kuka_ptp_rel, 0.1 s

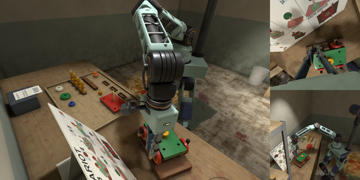R joints -138 -65 -118 69 -54 75 76, 637 -127 117, 1 2 -100, -87 -49 -1, 12. Torso joints 349. Base. Camera 935 -157 535, -82 -9 -56, -14 99 4

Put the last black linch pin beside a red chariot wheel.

PTP_REL {A1 -0.03, A2 -0.18, A3 -0.10, A4 -0.01, A5 -0.11, A6 -0.16, A7 0.01}
GRIP(0.4)
